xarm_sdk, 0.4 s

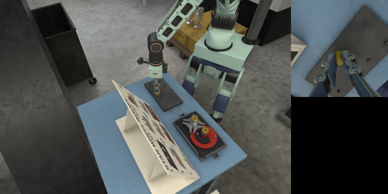R 414 -146 934, 0 0 -100, -88 -47 0, 15. Base. Camera 961 246 1655, -49 -43 -76, -59 80 -7
arm.set_servo_cartesian([414.3, -145.8, 934.3, 179.9, 0.3, -62.0])
arm.set_gripper_position(90)
base.move(0.0, 0.0, 0.0)

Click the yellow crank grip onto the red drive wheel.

arm.set_servo_cartesian([416.1, -141.2, 956.4, 180.0, 0.2, -62.0])
arm.set_gripper_position(0)
base.move(0.0, -0.1, 0.0)
